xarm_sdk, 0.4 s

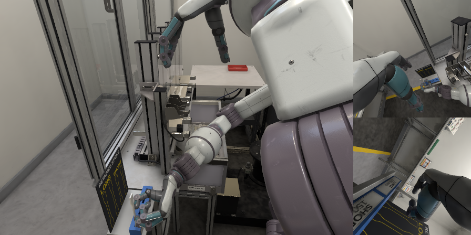R 591 495 364, 76 65 -6, -65 75 -9, 10, tips 24 36 133, 26 80 135, 9 54 93. L 439 335 852, 0 0 -100, -88 -47 0, 119, tips 21 14 152, 30 -130 154, 6 -130 154. Base. Camera 252 825 984, 39 -77 -50, -90 -43 -3
right.set_servo_cartesian([590.8, 495.4, 364.3, -120.9, 83.8, -80.2])
right.set_gripper_position(74)
right.move_thumb(23.8, 36.2, 132.8)
right.move_index(25.9, 79.8, 135.5)
right.move_middle(8.9, 54.1, 92.9)
left.set_servo_cartesian([438.5, 335.1, 851.6, -179.8, -0.1, -61.9])
left.set_gripper_position(850)
left.move_thumb(21.4, 13.7, 151.9)
left.move_index(29.9, -129.6, 153.6)
left.move_middle(5.8, -130.1, 154.5)
base.move(0.0, 0.0, 0.0)

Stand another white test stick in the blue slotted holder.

right.set_servo_cartesian([557.4, 449.8, 366.2, -123.4, 84.2, -81.2])
right.set_gripper_position(75)
right.move_thumb(23.9, 36.3, 132.8)
right.move_index(25.8, 79.9, 135.6)
right.move_middle(8.9, 54.2, 93.1)
base.move(-0.1, 0.1, 0.0)
